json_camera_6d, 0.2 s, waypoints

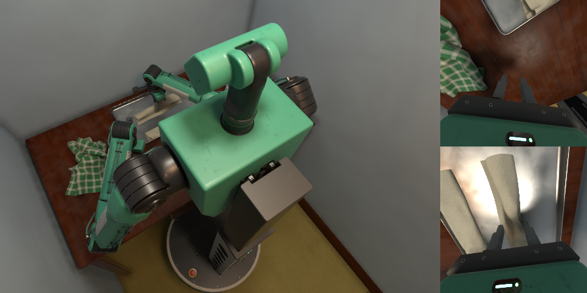R -320 -220 1411, -9 49 87, -56 -75 36, 44. L -365 44 1176, -8 48 87, 99 13 1, 29. Base. Camera 1996, 9 -49 -87
{"right": {"position": [-0.320, -0.220, 1.411], "rotation": [-0.822, 0.456, -0.341, -0.562, -0.745, 0.359], "gripper": 0.044}, "left": {"position": [-0.365, 0.044, 1.176], "rotation": [0.105, -0.866, 0.489, 0.992, 0.129, 0.015], "gripper": 0.029}, "base": [0.000, 0.000, 0.000]}

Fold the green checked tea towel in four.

{"right": {"position": [-0.318, -0.226, 1.402], "rotation": [-0.822, 0.455, -0.343, -0.562, -0.745, 0.359], "gripper": 0.043}, "left": {"position": [-0.365, 0.044, 1.176], "rotation": [0.105, -0.866, 0.489, 0.991, 0.129, 0.015], "gripper": 0.029}, "base": [0.000, 0.000, 0.000]}
